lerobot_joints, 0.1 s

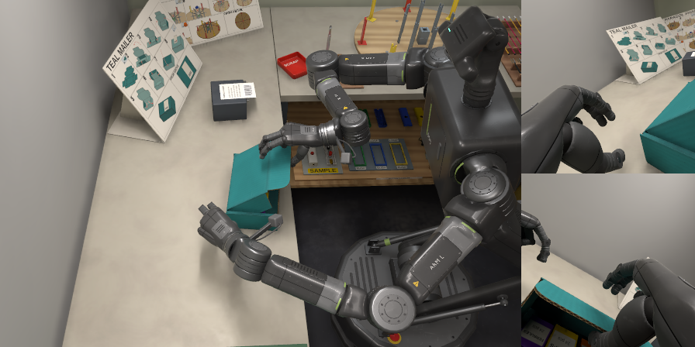R joints 84 19 -83 124 6 -106 88, 510 3 932, 57 3 -82, 82 -5 57, 60, tips 15 9 124, 24 84 125, 6 84 126, -10 40 66, -21 39 59. L joints 66 41 -50 73 112 -45 -29, 650 153 863, 8 -60 -79, -73 50 -46, 40, tips 15 -19 124, 24 -74 125, 6 -74 125, -10 -40 66, -21 -39 60. Torso joints 190. Base. Camera 572 926 1922, -2 -66 -75, -100 0 2
{"right_j1.pos": 84.3, "right_j2.pos": 18.7, "right_j3.pos": -82.7, "right_j4.pos": 124.0, "right_j5.pos": 6.1, "right_j6.pos": -106.0, "right_j7.pos": 88.4, "right_grip.pos": 63, "right_thumb_x.pos": 14.8, "right_thumb_y.pos": 8.8, "right_thumb_z.pos": 124.0, "right_index_x.pos": 23.9, "right_index_y.pos": 84.1, "right_index_z.pos": 125.2, "right_middle_x.pos": 6.2, "right_middle_y.pos": 84.3, "right_middle_z.pos": 125.5, "right_ring_x.pos": -9.6, "right_ring_y.pos": 40.0, "right_ring_z.pos": 65.9, "right_little_x.pos": -21.3, "right_little_y.pos": 38.9, "right_little_z.pos": 59.4, "left_j1.pos": 66.3, "left_j2.pos": 40.8, "left_j3.pos": -50.4, "left_j4.pos": 72.7, "left_j5.pos": 111.9, "left_j6.pos": -45.2, "left_j7.pos": -29.1, "left_grip.pos": 42, "left_thumb_x.pos": 15.1, "left_thumb_y.pos": -19.2, "left_thumb_z.pos": 123.9, "left_index_x.pos": 23.6, "left_index_y.pos": -74.3, "left_index_z.pos": 125.1, "left_middle_x.pos": 6.3, "left_middle_y.pos": -74.5, "left_middle_z.pos": 125.2, "left_ring_x.pos": -9.6, "left_ring_y.pos": -40.4, "left_ring_z.pos": 66.1, "left_little_x.pos": -21.3, "left_little_y.pos": -39.3, "left_little_z.pos": 59.8, "t1.pos": 189.8, "forward.pos": 0.0, "left.pos": 0.0, "turn_left.pos": 0.0}

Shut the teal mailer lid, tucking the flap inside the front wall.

{"right_j1.pos": 85.3, "right_j2.pos": 18.0, "right_j3.pos": -76.9, "right_j4.pos": 123.1, "right_j5.pos": 15.9, "right_j6.pos": -107.4, "right_j7.pos": 86.1, "right_grip.pos": 63, "right_thumb_x.pos": 14.7, "right_thumb_y.pos": 8.9, "right_thumb_z.pos": 124.0, "right_index_x.pos": 23.9, "right_index_y.pos": 84.0, "right_index_z.pos": 125.2, "right_middle_x.pos": 6.2, "right_middle_y.pos": 84.2, "right_middle_z.pos": 125.1, "right_ring_x.pos": -9.6, "right_ring_y.pos": 40.0, "right_ring_z.pos": 66.0, "right_little_x.pos": -21.1, "right_little_y.pos": 38.9, "right_little_z.pos": 59.5, "left_j1.pos": 60.9, "left_j2.pos": 46.0, "left_j3.pos": -49.5, "left_j4.pos": 81.4, "left_j5.pos": 112.2, "left_j6.pos": -35.9, "left_j7.pos": -19.6, "left_grip.pos": 42, "left_thumb_x.pos": 15.0, "left_thumb_y.pos": -19.2, "left_thumb_z.pos": 123.9, "left_index_x.pos": 23.7, "left_index_y.pos": -74.2, "left_index_z.pos": 125.1, "left_middle_x.pos": 6.3, "left_middle_y.pos": -74.4, "left_middle_z.pos": 125.2, "left_ring_x.pos": -9.6, "left_ring_y.pos": -40.5, "left_ring_z.pos": 65.9, "left_little_x.pos": -21.4, "left_little_y.pos": -39.6, "left_little_z.pos": 59.1, "t1.pos": 188.8, "forward.pos": 0.0, "left.pos": -0.1, "turn_left.pos": 0.0}
